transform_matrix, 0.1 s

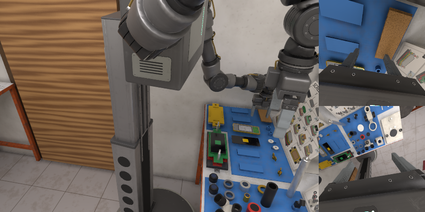R 380 -240 481, 0 0 -100, 0 -100 0, 110. L 452 485 46, 0 0 -100, 99 15 0, 71. Base. Camera 267 -738 775, -28 80 -53, 94 34 1
right matrix: 1.000 0.000 0.001 0.380 0.000 -1.000 0.000 -0.240 0.001 0.000 -1.000 0.481; gripper: 0.110
left matrix: -0.152 0.988 -0.004 0.452 0.988 0.152 -0.002 0.485 -0.001 -0.004 -1.000 0.046; gripper: 0.071
base: 0.000 0.000 0.000

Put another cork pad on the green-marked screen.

right matrix: 1.000 0.000 0.000 0.380 0.000 -1.000 -0.001 -0.240 0.000 0.001 -1.000 0.481
left matrix: -0.152 0.988 0.001 0.477 0.988 0.152 0.003 0.527 0.003 0.002 -1.000 0.043
